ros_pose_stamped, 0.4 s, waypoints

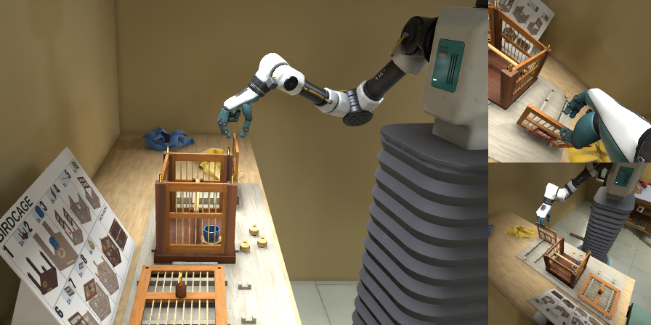R 453 -392 228, 1 1 -100, 98 -17 1, 26, tips 14 26 124, 23 67 125, 6 67 125, -10 40 66, -21 39 60. Base. Camera 774 892 621, -25 -91 -34, -97 25 5
pose: {position: {x: 0.4530, y: -0.3918, z: 0.2277}, orientation: {x: 0.766, y: 0.643, z: 0.006, w: 0.001}}
gripper: {position: 0.0262}
thumb: {thumb_x: 0.0145, thumb_y: 0.0257, thumb_z: 0.1244}
index: {index_x: 0.0234, index_y: 0.0669, index_z: 0.1252}
middle: {middle_x: 0.0063, middle_y: 0.0670, middle_z: 0.1249}
ring: {ring_x: -0.0102, ring_y: 0.0403, ring_z: 0.0661}
little: {little_x: -0.0212, little_y: 0.0388, little_z: 0.0595}
base: {forward: 0.0000, left: 0.0000, turn_left: 0.000}

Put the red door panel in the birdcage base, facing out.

pose: {position: {x: 0.4476, y: -0.3967, z: 0.2217}, orientation: {x: 0.766, y: 0.643, z: 0.005, w: 0.000}}
gripper: {position: 0.0263}
thumb: {thumb_x: 0.0145, thumb_y: 0.0258, thumb_z: 0.1244}
index: {index_x: 0.0227, index_y: 0.0671, index_z: 0.1253}
middle: {middle_x: 0.0058, middle_y: 0.0669, middle_z: 0.1248}
ring: {ring_x: -0.0103, ring_y: 0.0411, ring_z: 0.0654}
little: {little_x: -0.0208, little_y: 0.0389, little_z: 0.0596}
base: {forward: 0.0000, left: -0.0007, turn_left: -0.001}
